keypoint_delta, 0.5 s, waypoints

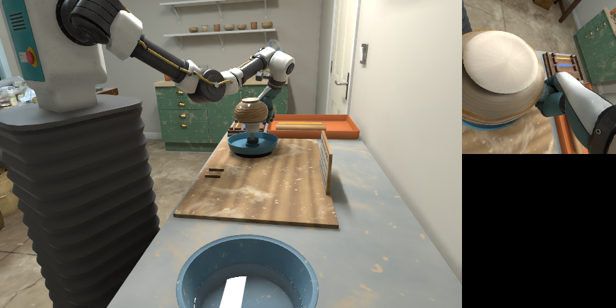R 131 298 1117, 14 98 -16, -60 21 77, 0, tips 16 47 120, 23 59 125, 4 56 124, -12 53 121, -27 55 109. Base. Camera 412, -2 36 93, 100 5 0

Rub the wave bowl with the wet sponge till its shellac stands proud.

R526492458501500499508500503t503518491i498483493m501495497 B500500500
